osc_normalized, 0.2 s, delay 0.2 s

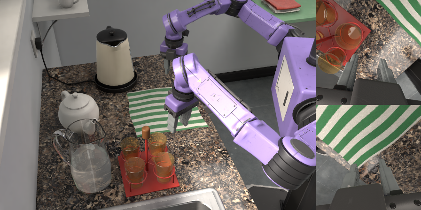R 523 -123 1005, -1 0 -100, 97 -22 -1, 40. L 474 232 1056, 10 -6 -99, -66 -75 -2, 40. Base. Camera 430 988 1764, 11 -76 -64, -99 -14 0

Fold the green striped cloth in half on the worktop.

[0.083, 0.028, -0.063, -0.001, 0.008, 0.232, 0.15, 0.081, -0.211, -0.174, 0.041, 0.036, -0.228, 0.15, 0.000, 0.000, 0.000]
